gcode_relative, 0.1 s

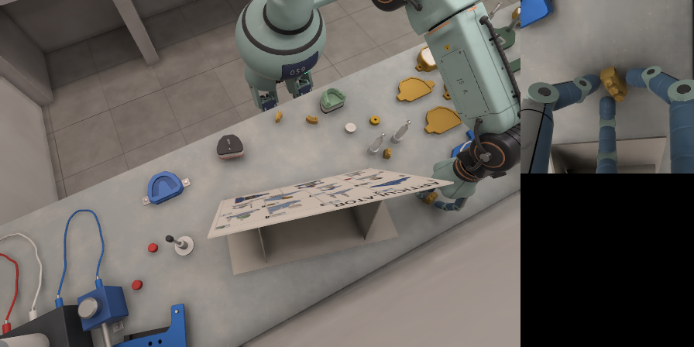R 643 42 23, 1 0 -100, 64 -77 0, 27, tips 0 -17 147, 26 15 147, -15 9 147. Base. Camera 678 -425 706, -38 14 -91, 43 90 -5

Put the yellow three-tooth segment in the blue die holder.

G91 G1 X0.0 Y0.0 Z0.0 A0.0 B0.0 C0.0 S24.5
M100 (thumb) 0.0 1.5 0.0
M100 (index) -3.2 -1.2 -0.1
M100 (middle) 2.9 -1.9 -0.5
